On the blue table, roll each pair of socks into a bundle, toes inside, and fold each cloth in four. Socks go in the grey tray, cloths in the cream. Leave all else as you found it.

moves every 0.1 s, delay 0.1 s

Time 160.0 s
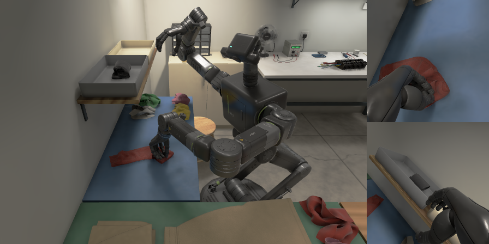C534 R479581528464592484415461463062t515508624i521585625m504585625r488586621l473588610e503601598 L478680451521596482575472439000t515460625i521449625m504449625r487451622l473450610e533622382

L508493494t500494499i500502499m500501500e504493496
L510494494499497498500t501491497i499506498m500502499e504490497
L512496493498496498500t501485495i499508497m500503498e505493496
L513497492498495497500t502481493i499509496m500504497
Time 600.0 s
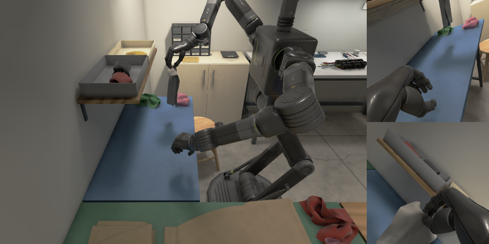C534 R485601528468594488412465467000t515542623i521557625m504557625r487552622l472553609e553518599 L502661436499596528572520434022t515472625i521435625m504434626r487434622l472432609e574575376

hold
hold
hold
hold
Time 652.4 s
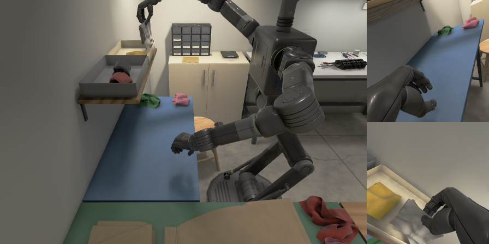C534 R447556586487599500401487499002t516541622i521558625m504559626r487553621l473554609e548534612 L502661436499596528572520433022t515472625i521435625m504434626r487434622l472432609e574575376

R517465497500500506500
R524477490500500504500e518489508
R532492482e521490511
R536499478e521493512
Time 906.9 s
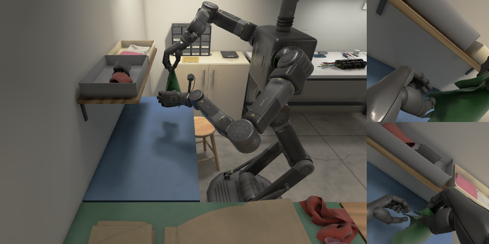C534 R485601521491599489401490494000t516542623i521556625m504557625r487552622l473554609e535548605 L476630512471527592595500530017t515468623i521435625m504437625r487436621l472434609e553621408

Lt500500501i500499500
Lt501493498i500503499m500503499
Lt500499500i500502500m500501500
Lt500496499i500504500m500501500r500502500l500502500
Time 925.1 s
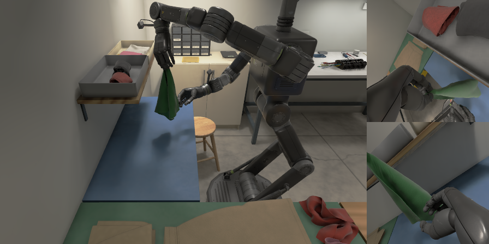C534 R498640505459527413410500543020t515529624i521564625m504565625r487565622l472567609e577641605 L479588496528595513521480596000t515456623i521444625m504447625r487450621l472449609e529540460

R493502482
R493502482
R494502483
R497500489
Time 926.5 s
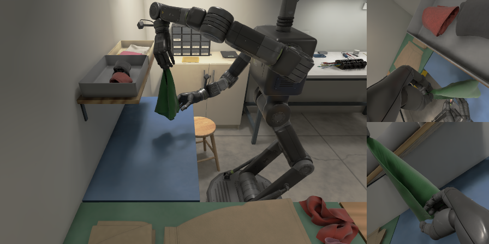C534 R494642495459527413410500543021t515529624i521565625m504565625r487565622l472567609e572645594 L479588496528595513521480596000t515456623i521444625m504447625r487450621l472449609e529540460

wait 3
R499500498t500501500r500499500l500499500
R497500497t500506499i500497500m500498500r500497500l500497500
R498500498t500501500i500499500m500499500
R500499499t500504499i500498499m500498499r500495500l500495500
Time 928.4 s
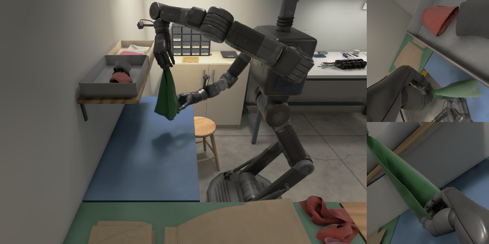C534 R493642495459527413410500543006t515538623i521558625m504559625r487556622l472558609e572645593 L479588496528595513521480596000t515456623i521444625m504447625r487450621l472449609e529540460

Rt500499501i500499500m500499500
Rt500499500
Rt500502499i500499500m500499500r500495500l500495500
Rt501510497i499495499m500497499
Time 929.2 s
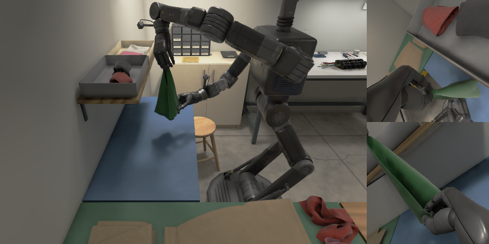C534 R493642495459527413410500543001t515541623i521557625m504556625r487554622l472556609e572645593 L479588496528595513521480596000t515456623i521444625m504447625r487450621l472449609e529540460

Rt501510497i500494498m500497499
Ri500494498m500496499r500498500l500498500
Rt501509497
hold
Rt501509497i499493498r500499500
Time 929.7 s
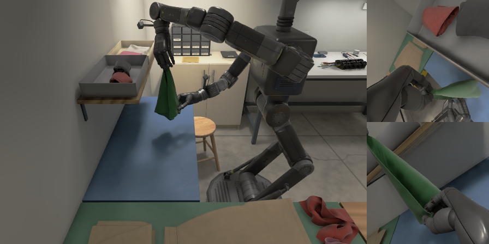C534 R493642495459527413410500543000t515543623i521556625m504553625r487551622l472553609e572645593 L479588496528595513521480596000t515456623i521444625m504447625r487450621l472449609e529540460

Rl500499500
Rm501498499r500499500
Rt501510496i500492497m501497499r500499500
Rl501499500
Rm500497499
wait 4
R500494507503498499500e489490514 L503502494501500503500
R500489515507495498500 L505506490502500505500
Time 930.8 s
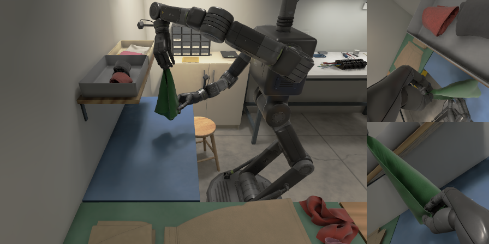C534 R493642495459527413410500543000t515543623i521555625m504553625r487550622l473551609e572645593 L479588496528595513521480596000t515456623i521444625m504447625r487450621l472449609e529540460

R501487518509494497500 L505508487502500506500
R502488517509495497500 L505508488501500506500
R501488517509495497500 L505508488501500506500
R501488517509494497500 L505507488502500506500
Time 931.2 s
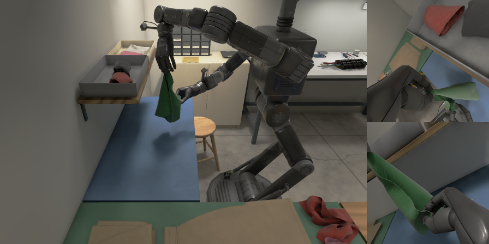C534 R493638502466538414407499536000t515543623i521555625m504553625r487550622l473551609e565635604 L481592492520597515523480595000t515456623i521444625m504447625r487450621l472449609e529538450

R501488517509494497500 L505507487502500507500e505494478
R501488517509495497500 L505508487502500507500
R501487517509495497500 L505508488502500506500
R500487516509495497500 L506509488501500506500
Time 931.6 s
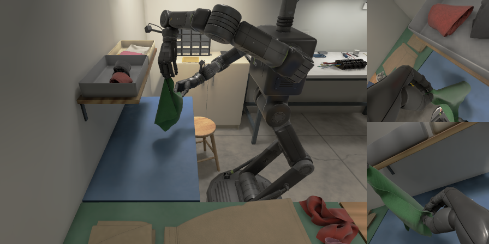C534 R494634509474549417404499529000t515543623i521555625m504553625r487550622l473551609e559624614 L482595488512598517525480595000t515456623i521444625m504447625r487450621l472449609e531536440

R499486513510494498500e487469514 L506509489501500506500
R498486510512494499500 L508510492501501506500
R498485508512495499500 L508511493501501506500
R498485507512495499500 L508511493501501507500
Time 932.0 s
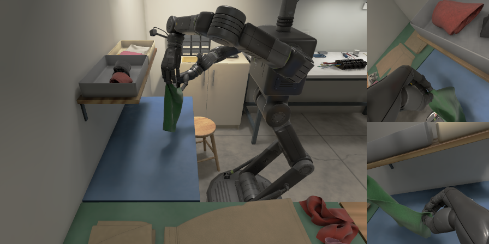C534 R493629516483564425402498521000t515543623i521555625m504553625r487550622l473551609e554611620 L484600483502598519527481594000t515456623i521444625m504447625r487450621l472449609e533536433

R498485506512495499500 L508511493501501507500
R498485507513495499500 L508511493501501506500
R498485507513495499500 L508512493501501506500
R498485507512495499500 L508512493501501507500
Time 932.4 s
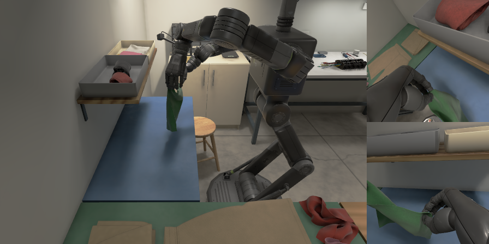C534 R492624520489577437401497513000t515543623i521555625m504553625r487550622l473551609e549602621 L486606480492597521531482594000t515456623i521444625m504447625r487450621l472449609e534537427

R498485507512495499500 L509511493501501507500e504500490
R498485507512495500500 L509511493501501506500e504500491
R498485506512494500500 L508511493501501506500e503502491
R499487506512495499500 L507511493501501506500e502504491
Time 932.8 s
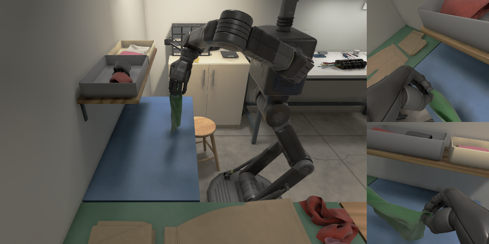C534 R491618524494587451400496505000t515543623i521555625m504553625r487550622l473551609e545594620 L489611478483596523534484593000t515456623i521444625m504447625r487450621l472449609e536537423

R499491504507497499500 L505506496501501504500e501502495
hold
L501499500
L501499500
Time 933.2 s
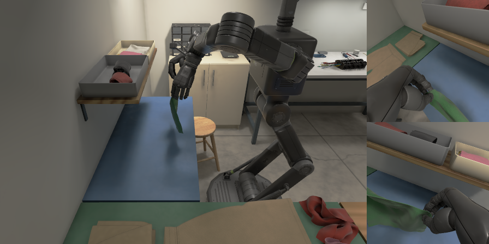C534 R490615526498592461400497499000t515543623i521555625m504553625r487550622l473551609e542589619 L491614476478595524536485592000t515456623i521444625m504447625r487450621l472449609e537538420

hold
hold
hold
hold
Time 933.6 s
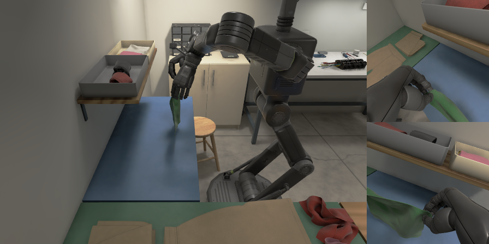C534 R490615526498592460400497499000t515543623i521555625m504553625r487550622l473551609e542589619 L491614476478595524536485592000t515456623i521444625m504447625r487450621l472449609e537538420

hold
hold
hold
hold
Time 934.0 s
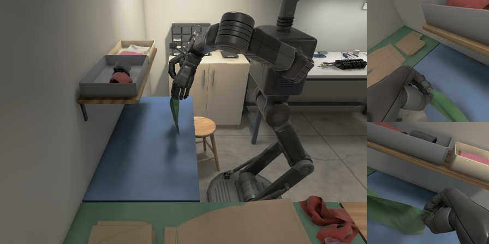C534 R490615526498592460400497499000t515543623i521555625m504553625r487550622l473551609e542589619 L491614476478595524536485592000t515456623i521444625m504447625r487450621l472449609e537538420

hold
hold
hold
hold
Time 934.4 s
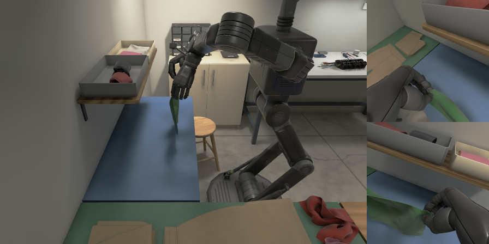C534 R490615526498592460400497499000t515543623i521555625m504553625r487550622l473551609e542589619 L491614476478595524536485592000t515456623i521444625m504447625r487450621l472449609e537538420

hold
hold
hold
hold
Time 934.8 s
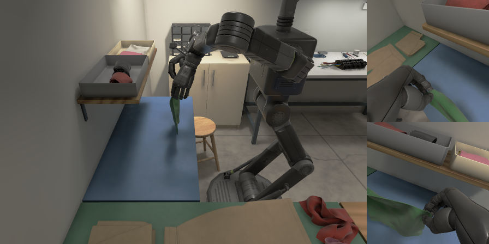C534 R490615526498592460400497499000t515543623i521555625m504553625r487550622l473551609e542589619 L491614476478595524536485592000t515456623i521444625m504447625r487450621l472449609e537538420

hold
hold
hold
hold
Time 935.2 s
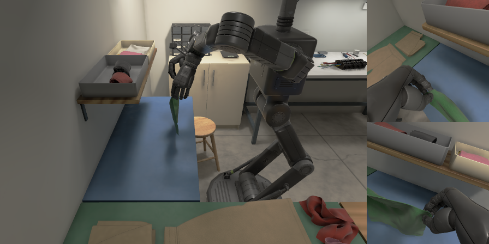C534 R490615526498592460400497499000t515543623i521555625m504553625r487550622l473551609e542589619 L491614476478595524536485592000t515456623i521444625m504447625r487450621l472449609e537538420

hold
hold
hold
hold
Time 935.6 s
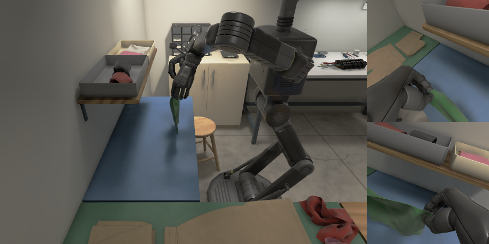C534 R490615526498592460400497499000t515543623i521555625m504553625r487550622l473551609e542589619 L491614476478595524536485592000t515456623i521444625m504447625r487450621l472449609e537538420

hold
hold
hold
hold
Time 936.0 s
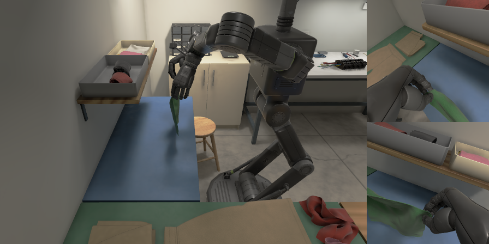C534 R490615526498592460400497499000t515543623i521555625m504553625r487550622l473551609e542589619 L491614476478595524536485592000t515456623i521444625m504447625r487450621l472449609e537538420

R511502501501500499500 L511505499499500501500
R520505502 L520511499
R524506503500500498500 L525514499498500501500
R523506503e508500508 L524513499
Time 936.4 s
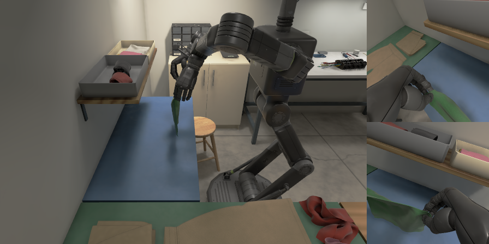C534 R494616527499592461400498499000t515543623i521555625m504553625r487550622l473551609e543589620 L495617476477595523536486592000t515456623i521444625m504447625r487450621l472449609e536539420

R518506502500500498500 L518510500499500500500
R512506501500500498500 L512507500
R509506501500500497500 L509506499
R509506501 L509506499
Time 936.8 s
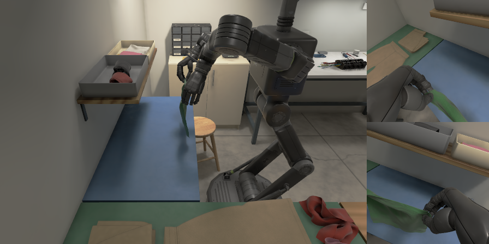C534 R502619528501592461400501500000t515543623i521555625m504553625r487550622l473551609e546590622 L502622476477595521536488593000t515457623i521444625m504447625r487450621l472449609e535540421

R509505501500500498500 L510506499e497508499
R508505501500500498500 L509506499e496515495
R503507500501500499500 L503507499e496515496
R497509499 L497509499e496511500
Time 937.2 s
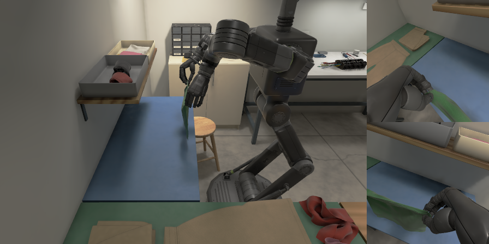C534 R505622528504592460400504499000t516543623i522555625m504553625r487550622l473551609e547591623 L506625476477595521536488593000t515457623i521444625m504446625r487450621l472449609e534544420

R494510499501500501500 L494510499t502489496
R493511499502500502500 L492511499
R485516499502500503500 L485516498
R478521498502500504500 L477521498e492528499
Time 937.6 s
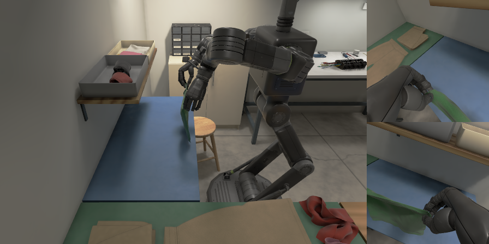C534 R503627528503593463400503500000t516543623i522555625m504553625r487550622l473551609e547593622 L503629476477595521536488593000t515457623i521444625m504446625r487450621l472449609e532548420

R476523498502500505500 L475523498e492529499
R477522498502500505500 L477522497e494528499
R479521498502500505500 L478521498e495527500
R480521498501500506500 L479521498500500501500e495525503
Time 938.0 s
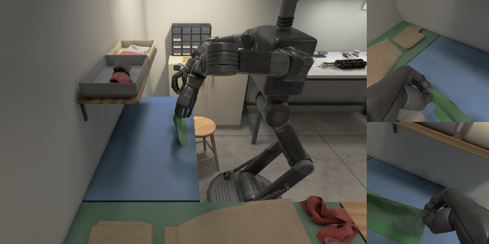C534 R492637528498594465400497499000t516543623i522555625m504553625r487550622l473551609e546598619 L493639475477595521536488593000t515456623i521444625m504446625r487450621l472449609e529559420

R478522498501500506500 L478522498500502505500e496522503
R475523498501501506500e498508496 L476524498499505508500e498528500
R475524498501501506500e496512489 L476525498499506509500e500537497
R475521498501500506500 L475523498499505509500e502537496
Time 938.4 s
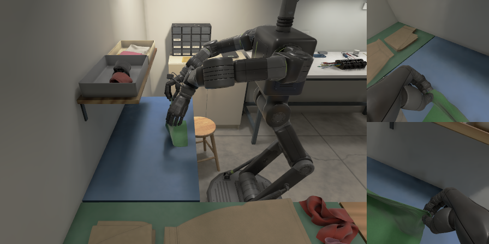C534 R484646527491594467400490499000t516543623i522555625m504553625r487550622l473551609e544603616 L484648474474594521538490592000t515456623i521444625m504446625r487450621l472449609e528570420

R478521498502500505500 L477521498500503506500e502534500
R479519499502501505500 L479519498
R480517499501501505500 L479517498
R481517499501501505500 L480517499
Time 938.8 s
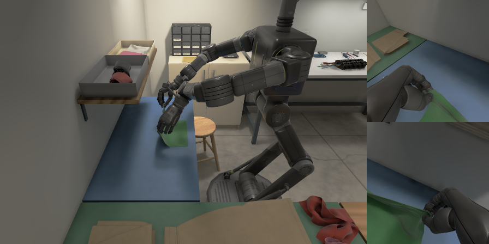C534 R471657526483594469402482499000t515543623i522555625m504553625r487550622l473551609e543608610 L472659473466592522544495589000t515456623i521444625m504446625r487450621l472449609e528583420

R483513499500500505500 L482513499
R486509499500500504500 L485509499
R486507500500500503500 L486507499
R487506499500500503500 L488507499
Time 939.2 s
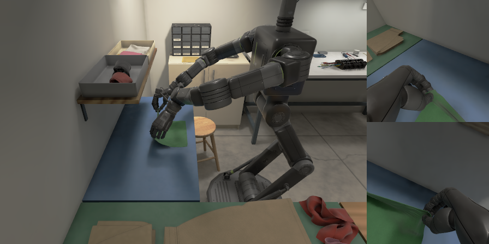C534 R463663526477593470403476499000t515543623i522555625m504553625r487550622l473551609e542612606 L463666473466591522545495589000t515457623i521444625m504446625r487450621l472449609e527588424

R493504499 L493503499e498501506
L498500500e499498503
hold
L502499500500500501500
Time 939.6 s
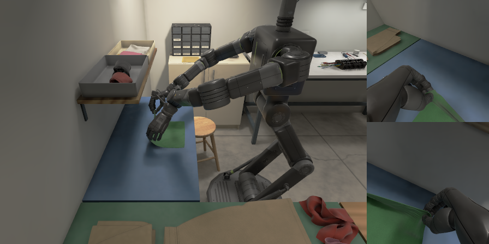C534 R459665525475592470404473499000t515543623i522555625m504553625r487550622l473551609e541613603 L459668473466591522545495589000t515456623i521444625m504446625r487450621l472449609e527589426

R501499500
hold
hold
hold
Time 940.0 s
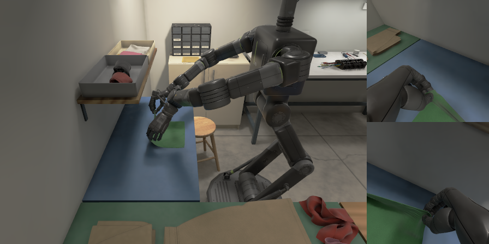C534 R459665525475592470404473499000t515543623i522555625m504553625r487550622l473551609e541614603 L459668473465591522545495589000t515456623i521444625m504446625r487450621l472449609e527589426

L500498500
L500498501
hold
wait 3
R510496500500500501500 L510494500
